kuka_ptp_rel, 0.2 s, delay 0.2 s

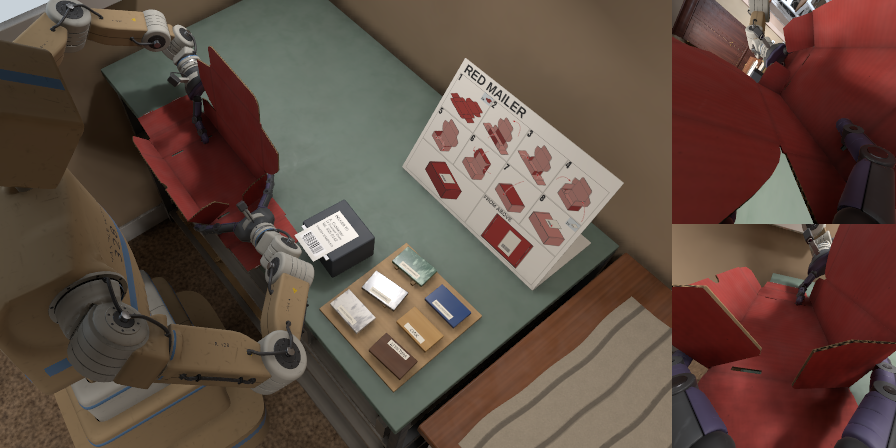R joints 51 24 -74 86 -29 17 121, 374 67 780, -1 96 -27, 99 6 16, 126, tips 0 -101 127, 0 101 129. L joints 80 52 -106 64 -22 71 83, 446 249 825, -3 -95 -32, -64 26 -73, 76, tips 0 69 145, 0 -23 148. Torso joints 387. Base. Camera 127 -764 1985, 29 45 -84, 84 -54 0

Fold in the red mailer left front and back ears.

R: PTP_REL {A1 -0.01, A2 -0.17, A3 0.63, A4 0.23, A5 -0.57, A6 -0.35, A7 2.04}
R: SET_thumb({thumb_x 0.0, thumb_y 6.0, thumb_z 5.0})
L: GRIP(99.3)
